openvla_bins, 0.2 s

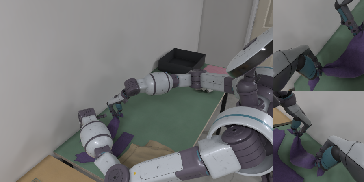R -136 157 1569, 2 85 52, -93 -18 33, 0, tips 20 44 154, 31 62 155, 5 60 154. L -301 263 1507, 2 84 54, 50 46 -74, 0, tips 19 -43 154, 30 -60 154, 4 -59 154. Base. Camera 1905, -2 -85 -52

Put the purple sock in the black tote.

132 131 124 129 131 131 0 128 128 128 128 128 128 128 128 128 131 126 117 127 137 132 0 128 128 128 128 128 128 128 128 128 128 128 128
